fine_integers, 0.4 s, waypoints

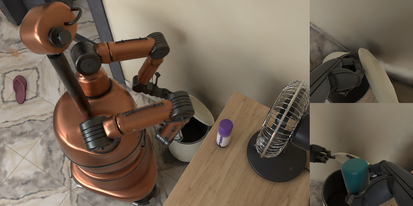R 346 -15 591, -18 46 -87, 95 32 -3, 41, tips 13 13 105, 18 65 105, 4 67 105, -10 66 102. L 395 148 525, 77 -63 -10, -20 -39 90, 0, tips 27 -66 79, 24 -89 103, 4 -33 54, -8 -32 49. Camera 232 -766 2291, 2 46 -89, 98 -20 -8
34589,-1536,59125,-15735,-21663,-3793,4088,1301,1273,10453,1761,6537,10536,354,6705,10540,-1028,6594,10219,39518,14837,52523,17320,3882,9898,0,2737,-6570,7936,2431,-8935,10283,440,-3332,5387,-831,-3152,4929

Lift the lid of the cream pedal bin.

35665,873,56075,-15131,-22279,-3485,2661,1345,3277,10050,1774,5352,10344,334,5905,10326,-1053,6357,10189,40851,15696,53825,16916,3436,10271,0,2733,-6635,7929,2449,-8813,10311,438,-3334,5377,-834,-3154,4919
